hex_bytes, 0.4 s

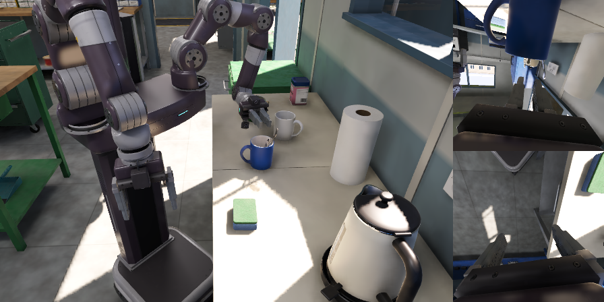R -172 481 506, 8 99 -11, 97 -6 25, 94. L 122 491 914, 30 6 -95, 96 0 30, 21. Camera 641, 0 55 84, 100 1 0

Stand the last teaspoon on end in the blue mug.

80B7F97F980080080001249E8AC6288047EB7EA592
